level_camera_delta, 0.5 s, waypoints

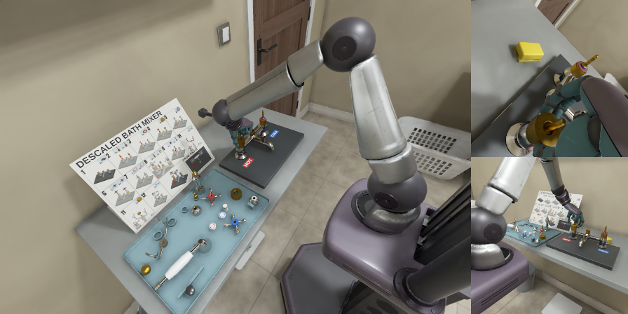R -35 574 671, -1 100 1, 40 0 91, 37, tips 14 21 124, 25 72 126, 6 74 126, -10 43 56, -22 42 51. Base. Camera 1504, -6 71 71, 100 9 0

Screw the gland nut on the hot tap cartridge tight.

R500500498499502499512t501493500i499506499m500505499r500498508l500499506 B500500500
